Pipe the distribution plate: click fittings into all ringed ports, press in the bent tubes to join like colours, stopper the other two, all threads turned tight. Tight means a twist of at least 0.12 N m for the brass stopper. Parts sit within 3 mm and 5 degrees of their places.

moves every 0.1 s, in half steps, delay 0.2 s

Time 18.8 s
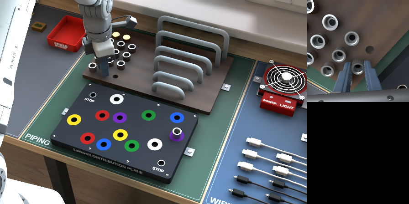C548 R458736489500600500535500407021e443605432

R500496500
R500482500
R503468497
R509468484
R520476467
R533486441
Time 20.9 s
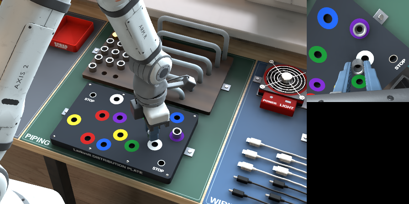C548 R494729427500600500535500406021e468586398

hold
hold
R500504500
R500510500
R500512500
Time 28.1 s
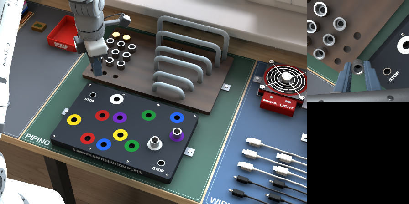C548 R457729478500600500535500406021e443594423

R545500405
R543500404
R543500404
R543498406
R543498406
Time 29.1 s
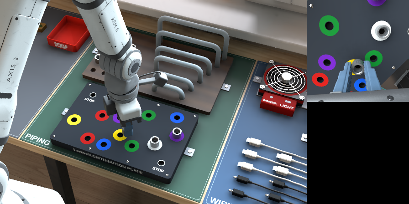C548 R480729428500600500535500406021e460583401

hold
hold
hold
R499506499
R500510497
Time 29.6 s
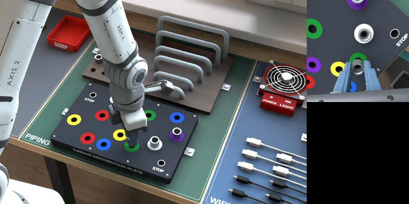C548 R482729425500600500535500406021e461583400

R501512499
R500512500
R500510500
R500506500
R500504500
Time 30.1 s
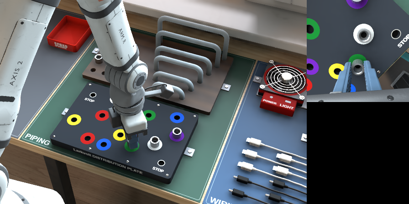C548 R482732424500600500535500406021e463585401

hold
hold
hold
R500508500
R500518500
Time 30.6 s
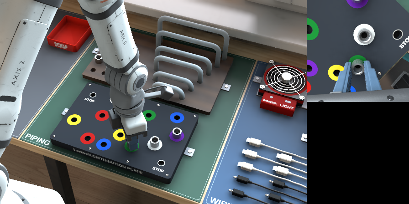C548 R482733424500600500535500406021e463585402

R500522500
R500528500
R500530500
R500526500
R500518500
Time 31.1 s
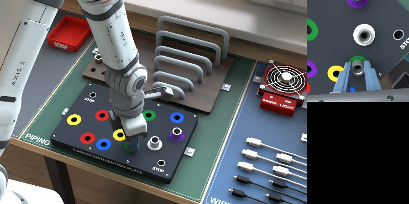C548 R482734425501600500535500406021e464586403

R500510500
R500506500
R500504500499500501510
R500504500499500501509
hold
hold
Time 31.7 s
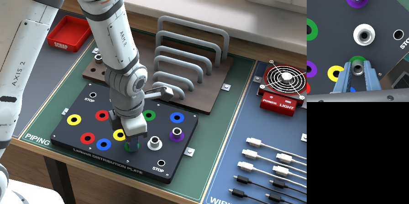C548 R482734425500600500535500406024e464586403

R500496500
R500486500
R500476500
R499462504
R496452516
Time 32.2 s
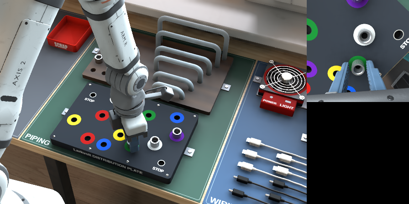C548 R482732425500600500535500406030e463584401

R493458543
R490472570
R486492591
R482508601
R483516607
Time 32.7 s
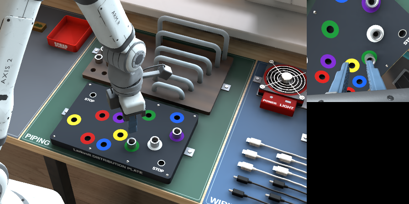C548 R480723436500600500535500406030e455582402

R483516607
R483514604
R483514604
R484514605
R484514605
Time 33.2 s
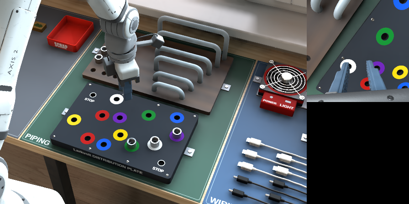C548 R475726465500600499535499406030e452592418

R484512600
R485512590
R488508568
R493506543
R498502520
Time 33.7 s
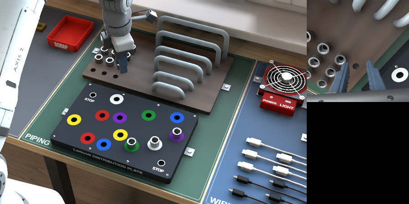C548 R470730491500600499535499406030e449605430

hold
hold
hold
hold
R500510500
R499520501
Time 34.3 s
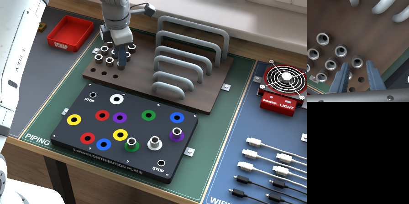C548 R470731495500600500535500406030e449607432

R499524501
R500520500
R501514499
R500508500
hold
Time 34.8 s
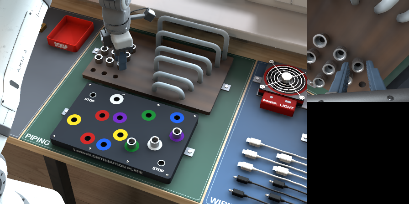C548 R470735495500600499535500406030e450610434

R500500500
R500500500501500499470
hold
R500498500
hold
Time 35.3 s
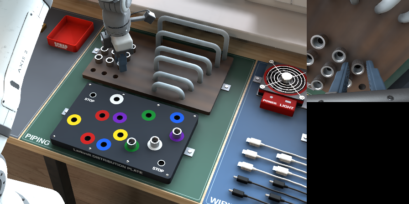C548 R470736495500600500535500406029e449610434

hold
hold
R499496499
R499482499
R500468494
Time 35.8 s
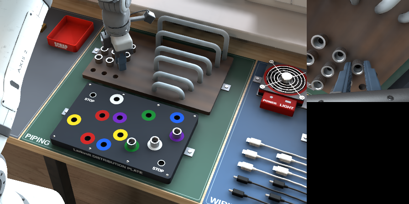C548 R470736495501600500535500406021e449610434

R499468477
R497474453
R494486424
R492494400499500501500
R492498389
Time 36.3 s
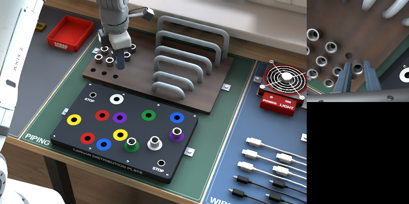C548 R469729486501600500535500406021e449600427

R490500387
R490500387
R490500387
R490498387
R490498387
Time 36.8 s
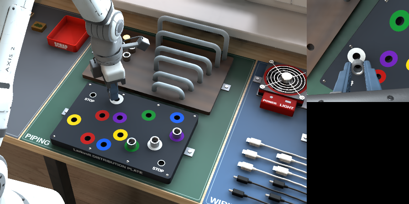C548 R467729455500600500535500406021e449588414

R490498393
R492500403
R494500427
R497500453
R496500477
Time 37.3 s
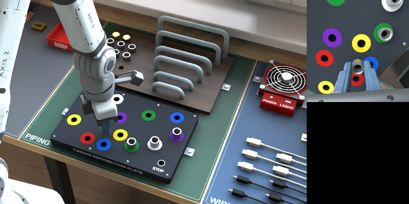C548 R465729428500600500535500406021e451581404

hold
hold
hold
R501504499
R500510497
